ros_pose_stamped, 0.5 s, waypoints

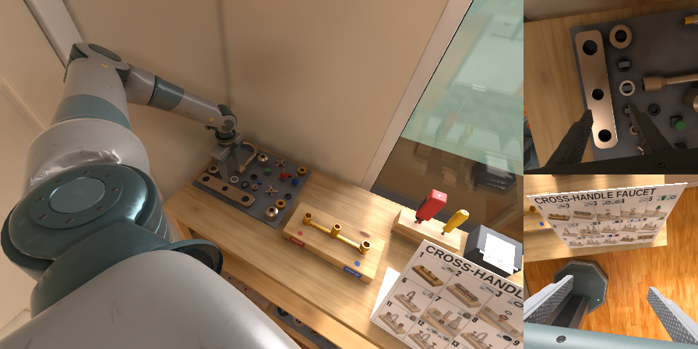R 431 -254 420, 0 0 -100, 0 -100 0, 128. L 451 610 109, 0 0 -100, 96 28 0, 62. Base. Head 47 48. Camera 108 59 820, 45 49 -75, 73 -68 0
right_pose: {position: {x: 0.4310, y: -0.2536, z: 0.4199}, orientation: {x: -1.000, y: 0.000, z: 0.001, w: 0.000}}
right_gripper: {position: 0.1280}
left_pose: {position: {x: 0.4515, y: 0.6098, z: 0.1091}, orientation: {x: -0.602, y: -0.799, z: -0.001, w: 0.001}}
left_gripper: {position: 0.0619}
base: {forward: 0.0000, left: 0.0000, turn_left: 0.000}
head: {pan: 0.825, tilt: 0.840}

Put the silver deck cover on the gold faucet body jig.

right_pose: {position: {x: 0.4312, y: -0.2540, z: 0.4199}, orientation: {x: -1.000, y: 0.000, z: 0.001, w: 0.001}}
left_pose: {position: {x: 0.4247, y: 0.6269, z: 0.0736}, orientation: {x: -0.602, y: -0.799, z: 0.002, w: -0.001}}
base: {forward: -0.0001, left: 0.0004, turn_left: 0.000}
